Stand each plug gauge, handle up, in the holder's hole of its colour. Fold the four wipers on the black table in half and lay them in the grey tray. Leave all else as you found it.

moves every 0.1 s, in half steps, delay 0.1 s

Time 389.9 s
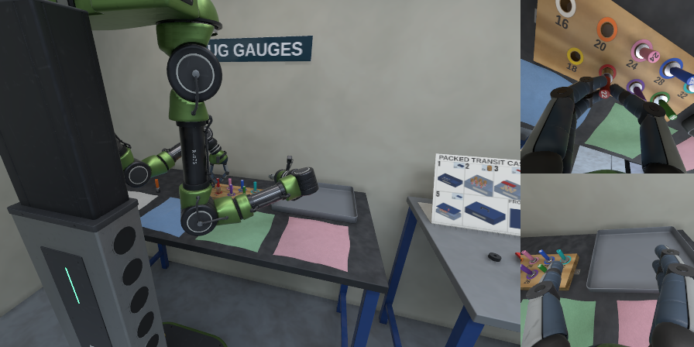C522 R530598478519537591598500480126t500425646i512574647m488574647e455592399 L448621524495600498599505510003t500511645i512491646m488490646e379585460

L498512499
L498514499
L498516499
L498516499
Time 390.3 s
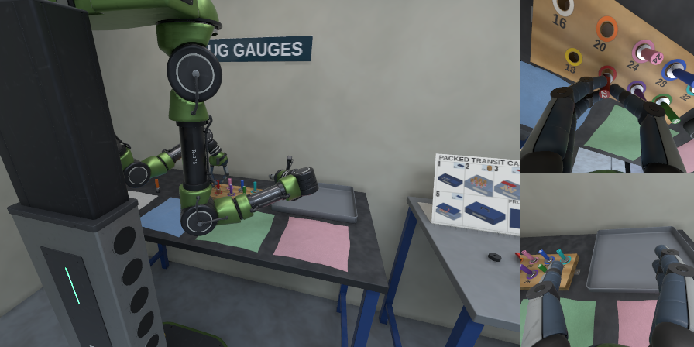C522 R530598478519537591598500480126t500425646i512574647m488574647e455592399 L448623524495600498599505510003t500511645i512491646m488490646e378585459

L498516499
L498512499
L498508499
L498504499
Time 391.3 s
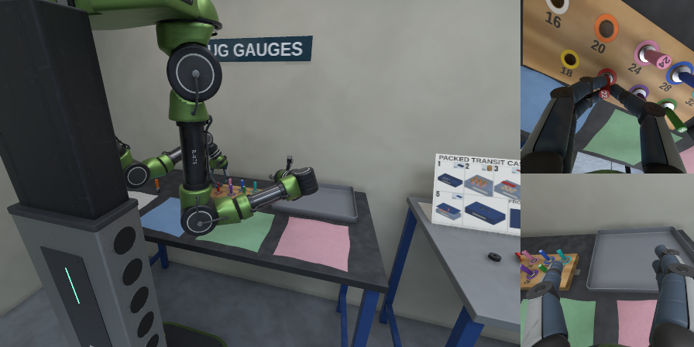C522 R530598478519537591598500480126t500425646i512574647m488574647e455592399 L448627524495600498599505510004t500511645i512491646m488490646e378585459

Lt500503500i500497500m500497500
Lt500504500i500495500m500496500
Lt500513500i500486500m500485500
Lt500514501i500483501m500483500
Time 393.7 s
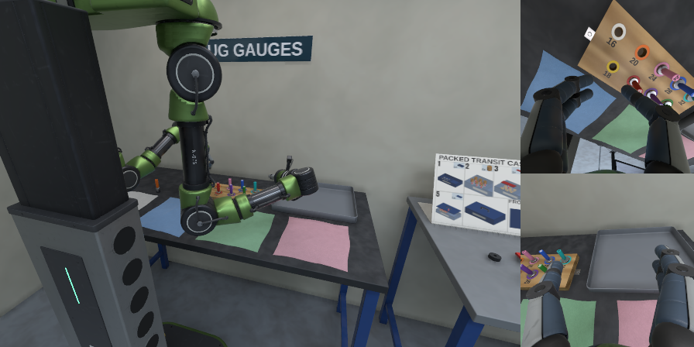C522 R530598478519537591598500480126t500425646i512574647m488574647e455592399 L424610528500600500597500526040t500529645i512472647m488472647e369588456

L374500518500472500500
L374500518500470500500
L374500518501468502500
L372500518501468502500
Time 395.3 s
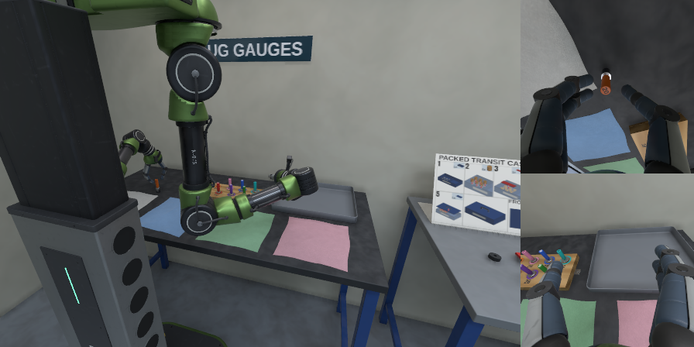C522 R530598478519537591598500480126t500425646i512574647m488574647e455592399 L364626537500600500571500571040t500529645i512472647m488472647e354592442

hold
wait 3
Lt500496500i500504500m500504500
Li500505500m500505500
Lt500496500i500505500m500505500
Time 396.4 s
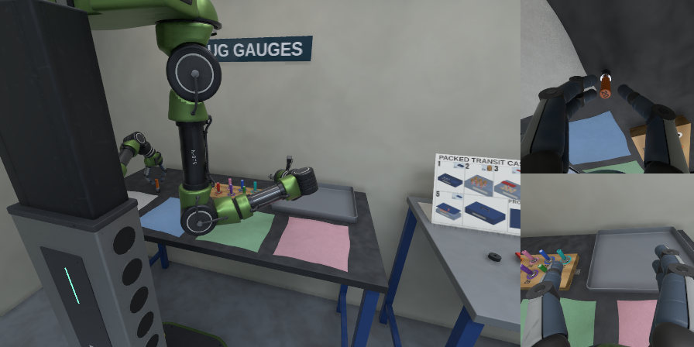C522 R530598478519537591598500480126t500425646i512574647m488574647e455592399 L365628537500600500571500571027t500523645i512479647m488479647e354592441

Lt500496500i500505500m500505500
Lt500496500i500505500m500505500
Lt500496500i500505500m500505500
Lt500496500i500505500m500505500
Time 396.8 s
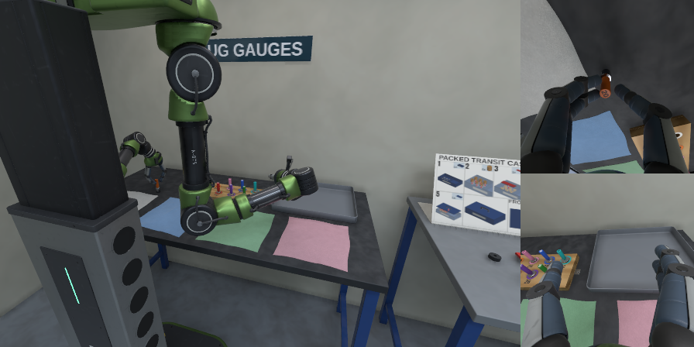C522 R530598478519537591598500480126t500425646i512574647m488574647e455592399 L365628537500600500571500571017t500518645i512484647m488484647e354592441

Lt500496500i500505500m500505500
Lt500496500i500505500m500505500
Lt500496500i500506500m500505500
Lt500501500i500501500m500503500
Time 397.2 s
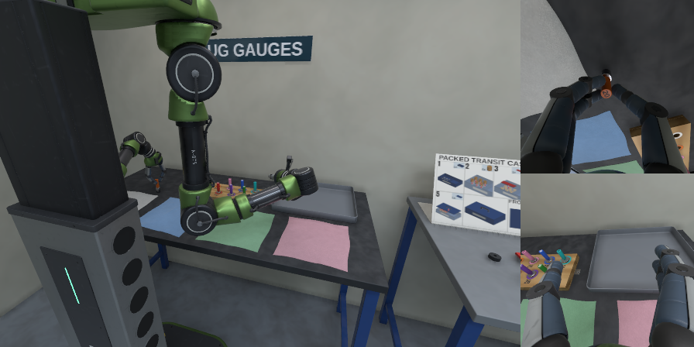C522 R530598478519537591598500480126t500425646i512574647m488574647e455592399 L365628537500600500571500571008t500514645i512489647m488489647e354592441

Lt500497498i500503498m500503498
Lt500492497i500506497m500506497
Lt500488495i500508496m500507496
Lt500490496
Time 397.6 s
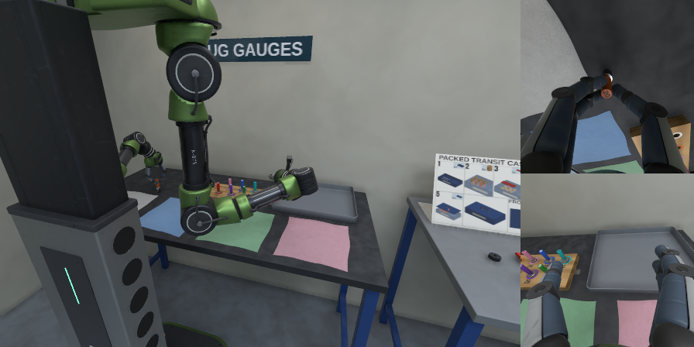C522 R530598478519537591598500480126t500425646i512574647m488574647e455592399 L365628537500600500571500571005t500514645i512491647m488491646e354592441

Lm500507497
hold
hold
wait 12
L499488498
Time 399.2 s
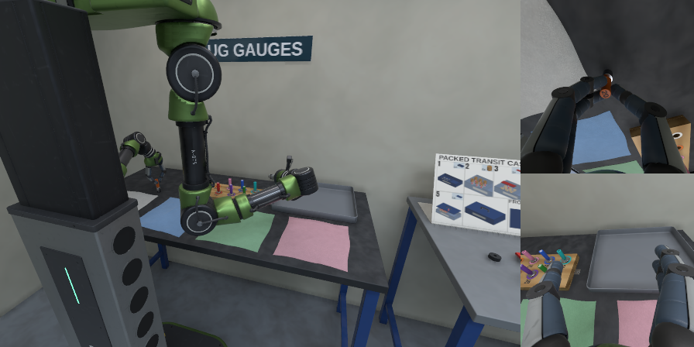C522 R530598478519537591598500480126t500425646i512574647m488574647e455592399 L365628537500600500571500571004t500512644i512491646m488492646e354592441

L499474498
L498458499
L499444498
L499428498
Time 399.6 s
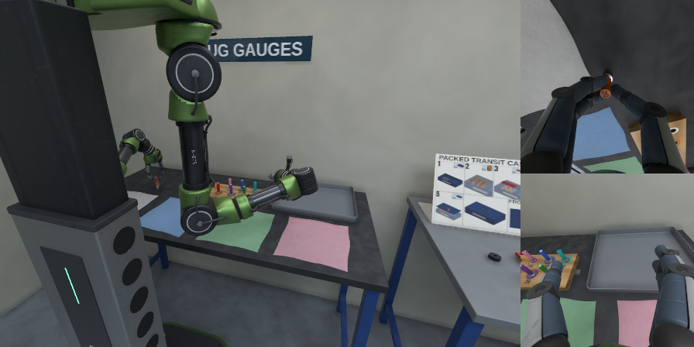C522 R530598478519537591598500480126t500425646i512574647m488574647e455592399 L364623537500600500571500571004t500512644i512491646m488492646e354592442

L502414499
L516404499500504500500
L540406501500510500500
L573432502498520501500
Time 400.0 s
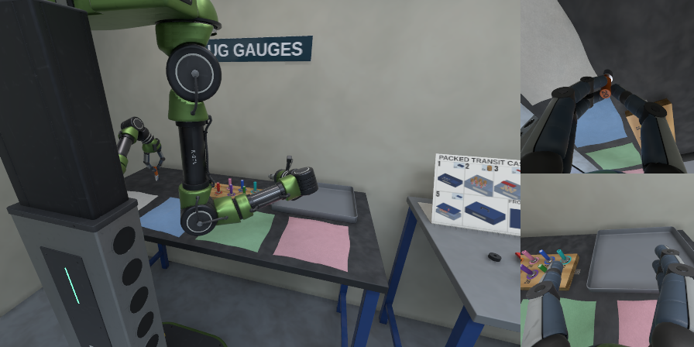C522 R529598478519537591598500480126t500425646i512574647m488574647e455592399 L366608537500600501572500570004t500512644i512491646m488492646e354591447

L601464504498526501500
L618488505498530499500
L623496506499530498500
L624498506501530498500
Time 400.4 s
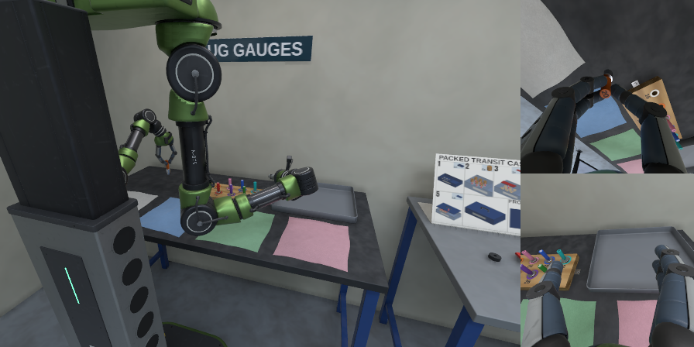C522 R530598478519537591598500480126t500425646i512574647m488574647e455592399 L384602539499600500582501558004t500512644i512491646m488492646e357590454

L624498504501528498500
R499498496 L624498506499526498500
L623498506500526500500i500509496
L623498506500526500500
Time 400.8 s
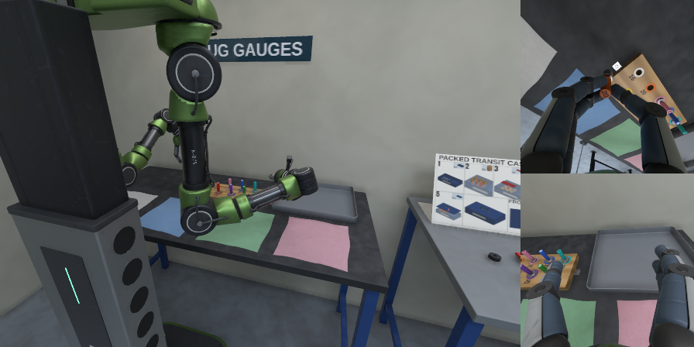C522 R530598478519537591598500480126t500425646i512574647m488574647e455592399 L406602540500600499590501543004t500512644i512491646m488492646e364588460

L623498506500524500500
L623498506498522501500
L620500505499520502500
L609512504497518505500
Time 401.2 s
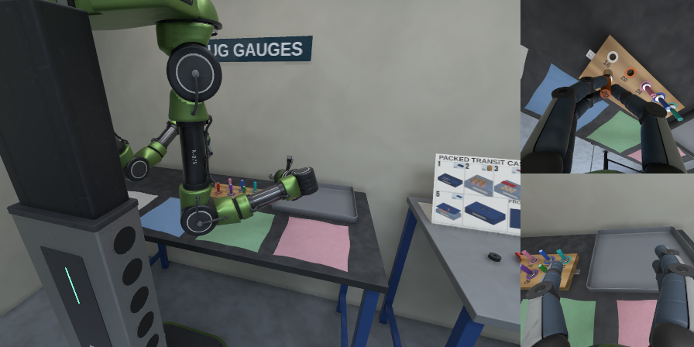C522 R530598478519537591598500480126t500425646i512574647m488574647e455592399 L429602541498600499596502529004t500512644i512492646m488492646e373583468

L590528503497514505500
L559546502499510502500
L529558500
L508560500
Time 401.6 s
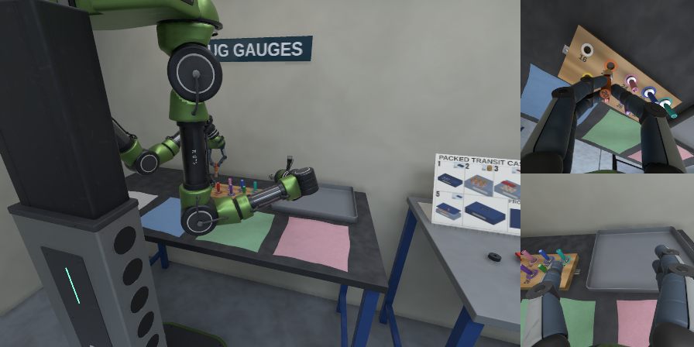C522 R530598478519537591598500480126t500425646i512574647m488574647e455592399 L444608542495600497598506521004t500512644i512492646m488492646e382578472

L499554498
L498542499
L497530497
L498516499
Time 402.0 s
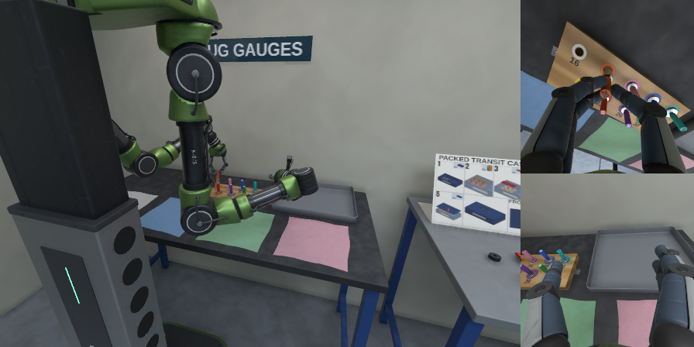C522 R530598478519537591598500480126t500425646i512574647m488574647e455592399 L444617542495600498598505520004t500512644i512492646m488492646e382579471

hold
hold
hold
L496500499
L495502497
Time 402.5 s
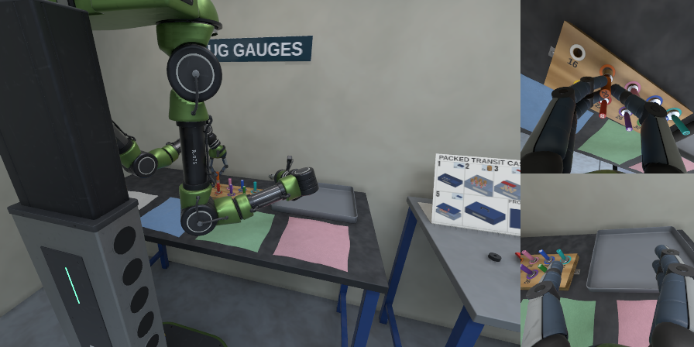C522 R530598478519537591598500480126t500425646i512574647m488574647e455592399 L444619542495600498598505520004t500512644i512492646m488492646e381580470

L495504497
L497504497502500499500
L498504499
L498506499
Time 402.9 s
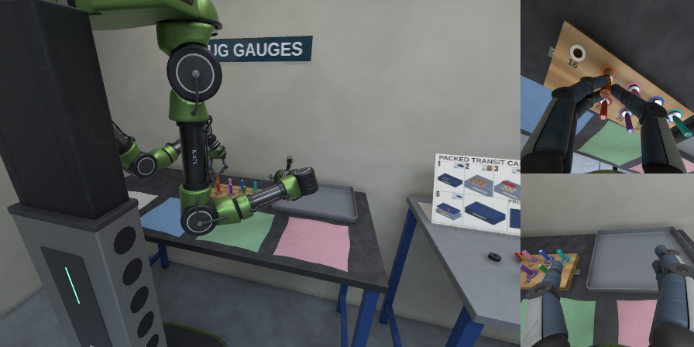C522 R530598478519537591598500480126t500425646i512574647m488574647e455592399 L444620542495600498598505520004t500512644i512492646m488492646e381580470

L498506499
L498508499
L498512499
L498516499
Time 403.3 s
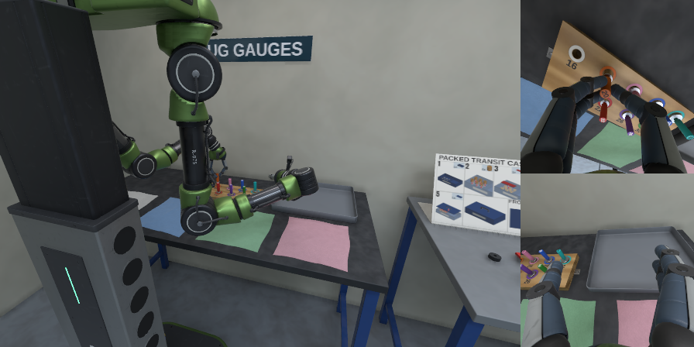C522 R530598478519537591598500480126t500425646i512574647m488574647e455592399 L444621542495600499598505520004t500512644i512492646m488492646e381580469

L498516499
L497516497
L498514499
L499512498
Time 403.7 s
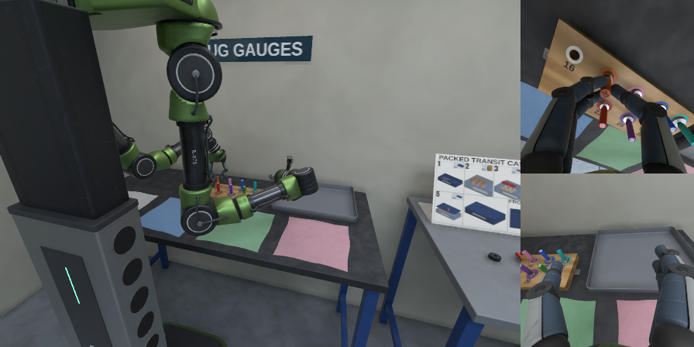C522 R530598478519537591598500480126t500425646i512574647m488574647e455592399 L444625542495600498598505520004t500512644i512492646m488492646e380581469

L499508498
L499504498
L498502499
hold
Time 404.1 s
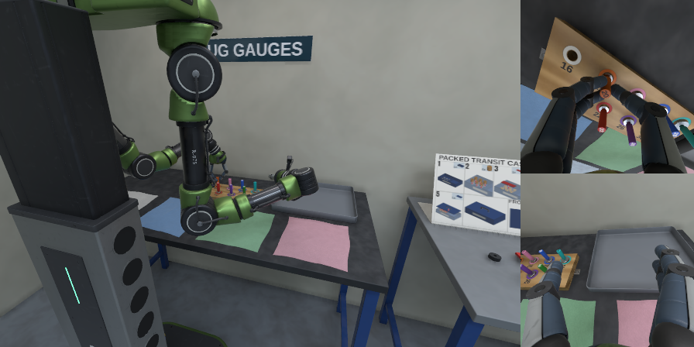C522 R530598478519537591598500480126t500425646i512574647m488574647e455592399 L444627542495600499598505520004t500512644i512492646m488492646e380581469

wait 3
L498500499
hold
hold
Lt500496499i500504499m500504499
Lt500500501i500500501m500501500
Lt500502500i500498500m500498500
L498502499t500503500i500497500m500497500
Lt500504499i500496499m500496499
Lt500508500i500489500m500489500
Lt500515500i500483500m500483500
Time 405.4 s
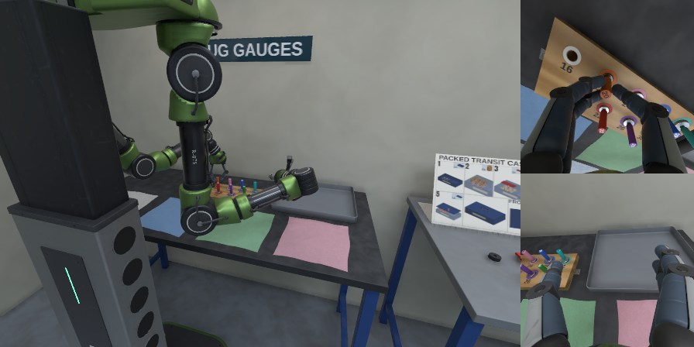C522 R530598478519537591598500480126t500425646i512574647m488574647e455592399 L444627542495600499598505520011t500516645i512488646m488488646e380581469

Lt500511501
hold
Lt500502500
Lt500501500
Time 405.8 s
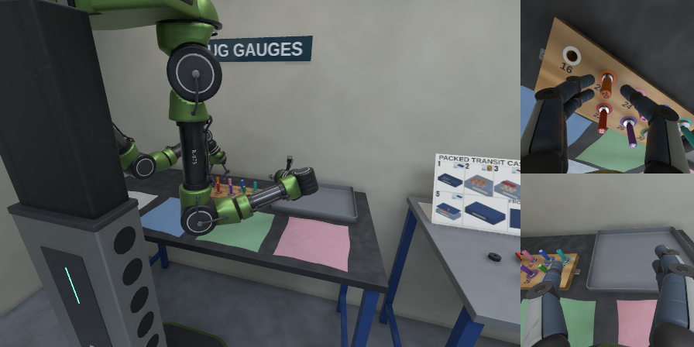C522 R530598478519537591598500480126t500425646i512574647m488574647e455592399 L444627542495600499598505520037t500528645i512473647m488473646e380581469

Lt500501500
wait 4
L498490499
L498476499
L498456499
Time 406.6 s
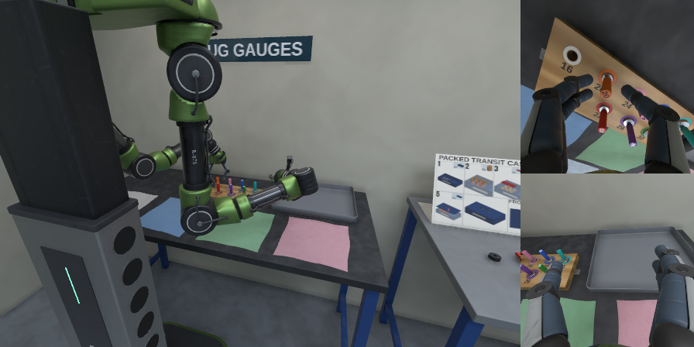C522 R530598478519537591598500480126t500425646i512574647m488574647e455592399 L444626542495600499598505520040t500529645i512472647m488472646e380581469

L498436499
L479426498500496500500
L448428499500490500500
L414444498501486498500
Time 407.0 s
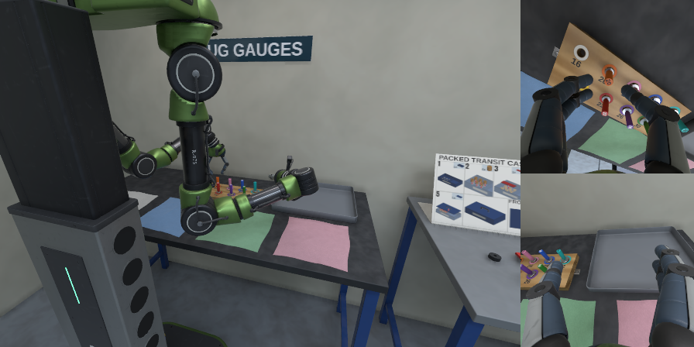C522 R530598478519537591598500480126t500425646i512574647m488574647e455592399 L442615542496600499598505522040t500529645i512472647m488472646e381580470

L389468497501482496500
L376488496501478496500
L372498497501476496500
L372500497501476498500
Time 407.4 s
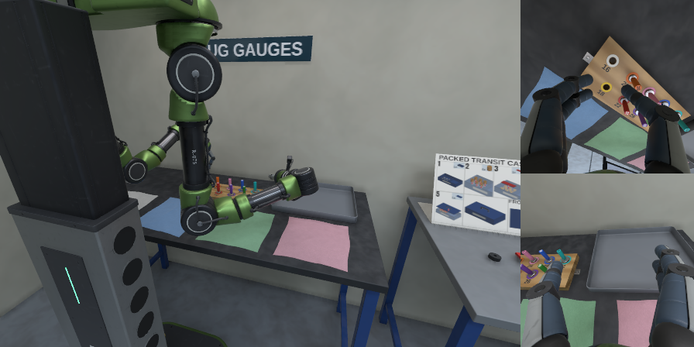C522 R530598478519537591598500480126t500425646i512574647m488574647e455592399 L423610542498600499594502533040t500529645i512472647m488472646e372584465

L372498497501476498500
L372498497502474499500
L372500497500472500500
L372500498500472500500
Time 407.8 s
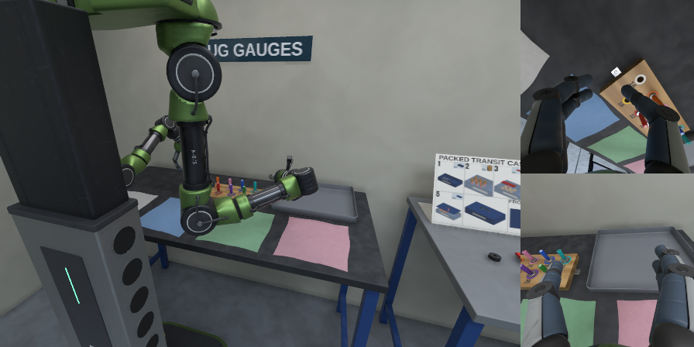C522 R530598478519537591598500480126t500425646i512574647m488574647e455592399 L400610542500600500588500547040t500529645i512472647m488472646e363588458

L374500497500472500500
L374498497501470502500
L374498497499470502500
L372500497499470502500
